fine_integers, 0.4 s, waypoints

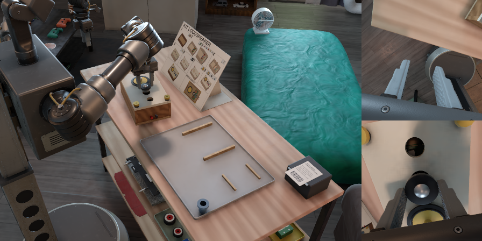R 522 78 940, 0 0 -100, -98 18 0, 48. L 401 400 1053, 0 0 -100, -3 -100 0, 36. Base. Camera -167 -1147 1892, 45 62 -64, 81 -58 1
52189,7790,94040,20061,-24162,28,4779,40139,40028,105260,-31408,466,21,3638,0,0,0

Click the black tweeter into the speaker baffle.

52325,7721,91354,20067,-24175,28,3795,40178,40009,105258,-31404,467,25,3638,2,0,1
